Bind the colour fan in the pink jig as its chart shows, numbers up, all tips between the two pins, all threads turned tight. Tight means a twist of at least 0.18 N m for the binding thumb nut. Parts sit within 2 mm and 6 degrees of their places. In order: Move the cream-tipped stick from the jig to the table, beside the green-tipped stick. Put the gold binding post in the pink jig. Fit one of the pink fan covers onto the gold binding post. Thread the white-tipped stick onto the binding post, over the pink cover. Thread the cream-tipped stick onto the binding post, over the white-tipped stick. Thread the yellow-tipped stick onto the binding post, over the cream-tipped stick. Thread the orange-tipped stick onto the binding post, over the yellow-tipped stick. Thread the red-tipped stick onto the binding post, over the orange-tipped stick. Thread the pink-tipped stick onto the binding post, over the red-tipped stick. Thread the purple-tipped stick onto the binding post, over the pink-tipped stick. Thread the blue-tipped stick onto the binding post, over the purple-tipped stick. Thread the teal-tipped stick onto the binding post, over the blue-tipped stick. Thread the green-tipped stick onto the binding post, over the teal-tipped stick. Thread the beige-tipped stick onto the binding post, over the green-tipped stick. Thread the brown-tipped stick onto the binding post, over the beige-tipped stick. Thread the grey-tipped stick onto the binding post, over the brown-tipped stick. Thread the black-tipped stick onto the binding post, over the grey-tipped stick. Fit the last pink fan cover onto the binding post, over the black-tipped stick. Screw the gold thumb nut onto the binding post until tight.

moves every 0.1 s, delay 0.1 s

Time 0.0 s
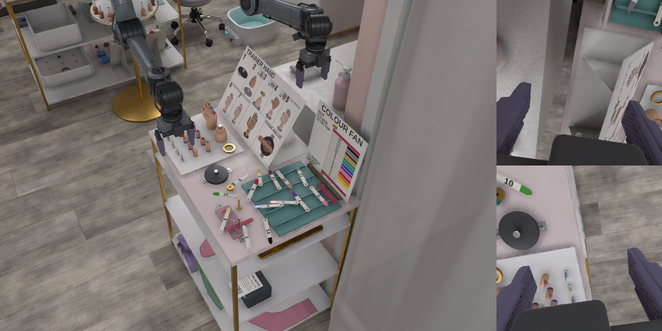C546 R440774536500600500413500451094e398715617 L555751595500600500413500451094e506711667

hold
B500499496
B501497487
B503494474
B502490461
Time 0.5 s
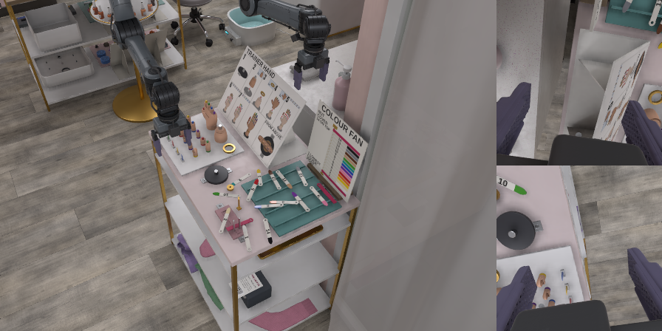C546 R435774536500600500411500454094e397715617 L552751592500600500411500454094e505711665

B501488450
B501486441
B502484434
B503482430
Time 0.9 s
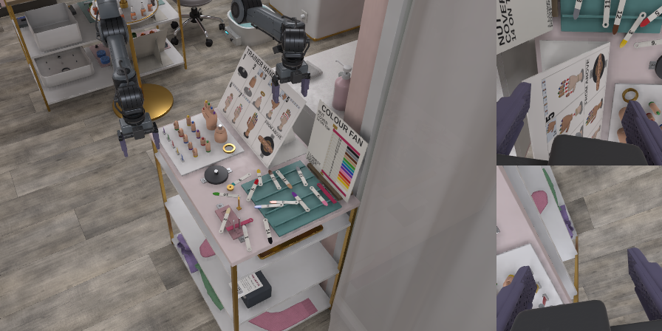C546 R406774534500600500405500469094e383715620 L530751570500600500405500469094e498711652

B504481427
B505482427
B505483430
B505485435
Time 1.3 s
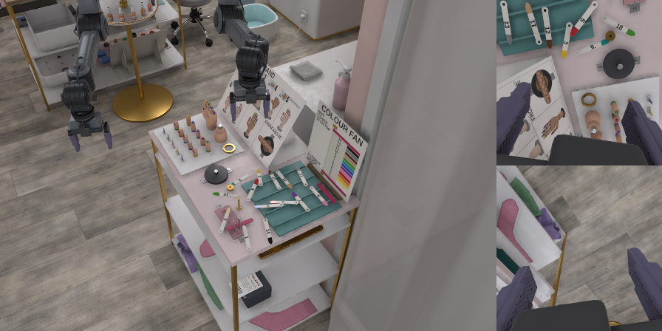C546 R366774538500600500400500491094e363715628 L495751545500600500400500491094e482711633

B505486442
B504488451
B503491462
B502494475
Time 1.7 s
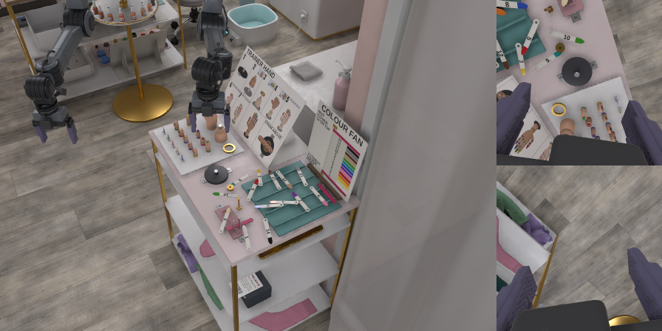C546 R338774547500600500400500508094e350715636 L466751532500600500400500508094e467711620

B501497487
B500500492
B500501484
B500500469
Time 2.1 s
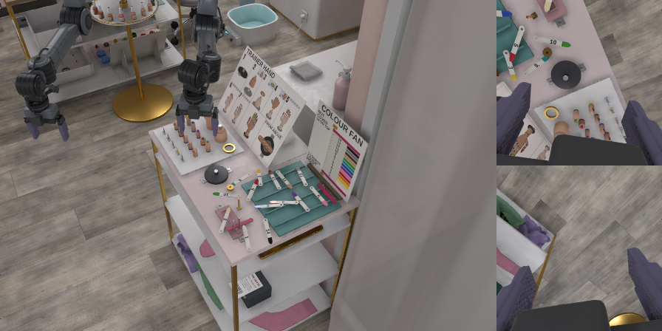C546 R332774550500600500401500513094e346715639 L459751530500600500401500513094e463711616

B500499454
B500500442
B500500435
B500500433
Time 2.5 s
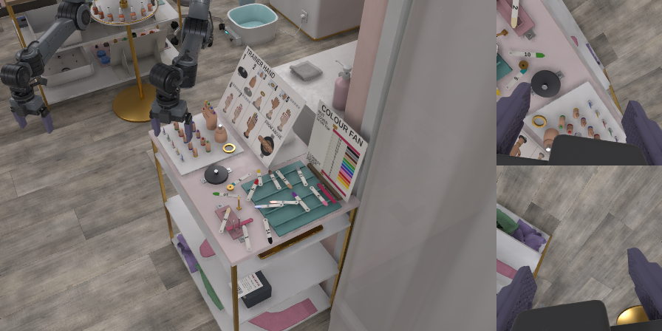C546 R314774564500600500404500528094e342715649 L437751524500600500404500528094e455711610

B500500434
B500500440
B500500450
B500500462
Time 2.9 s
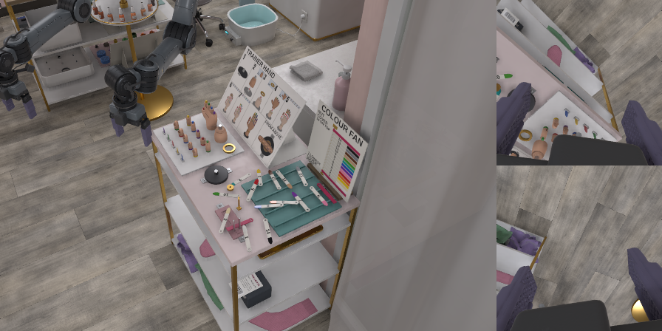C546 R294774586500600500411500546094e339715663 L407751523500600500411500546094e442711603

B500500478
B500500492
hold
hold
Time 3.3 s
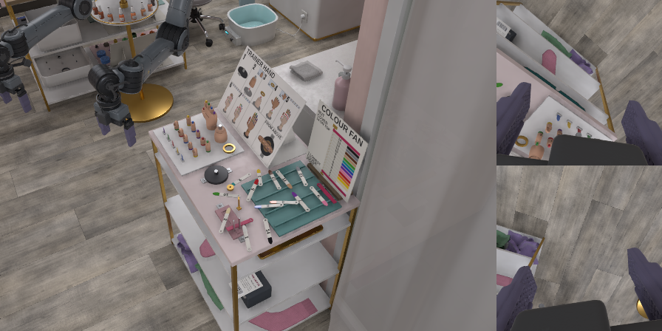C546 R290774593500600500414500551094e339715669 L399751523500600500414500551094e436711601

hold
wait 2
L499499498499501500500
L496496493497503500500
L492493487495505501500
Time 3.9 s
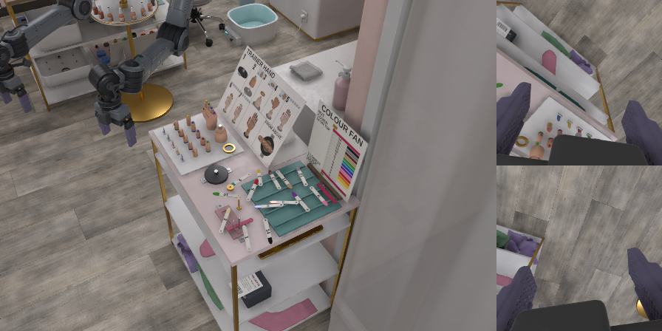C546 R290774593500600500414500551094e338715669 L399751523500600499414500552094e436711601

L488489482492507501500
L485486478489510501500
L482483474488513502500
L479480471486516502500
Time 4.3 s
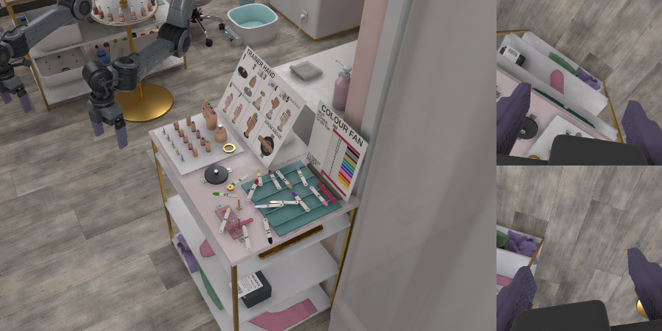C546 R290774593500600500414500551094e338715669 L394746515498599487421506561094e438709596

L476478470484518501500
L474476470484520500500
L473475470483522499500
L474477472483525499500
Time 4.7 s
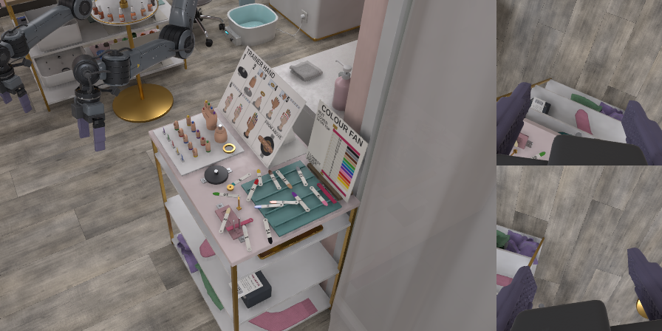C546 R290774593500600500414500551094e338715669 L383737502491594467440522577094e442704585

L477480475483527497500
L480483478484528495500e520479472
L484487481485529494500e520475471
L487491486487530491500e519473473
